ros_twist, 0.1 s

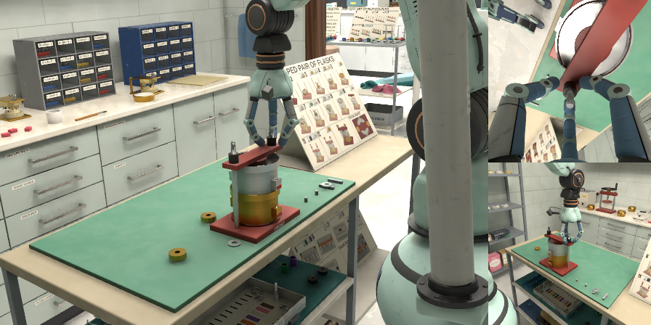R 370 -56 182, 0 1 -100, 100 0 0, 33, tips 0 -25 147, 21 12 147, -21 12 146. Base. Camera -246 839 499, 58 -75 -32, -80 -60 -4

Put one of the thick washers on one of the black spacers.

twist: {linear: {x: 0.000, y: 0.000, z: 0.025}, angular: {x: 0.00, y: 0.00, z: 0.00}}
gripper: {position: 0.035}
thumb: {thumb_x: 0.000, thumb_y: 0.000, thumb_z: 0.000}
index: {index_x: 0.000, index_y: 0.000, index_z: 0.000}
middle: {middle_x: 0.000, middle_y: 0.000, middle_z: 0.000}
cmd_vel: {linear: {x: 0.000, y: 0.000}, angular: {z: 0.00}}
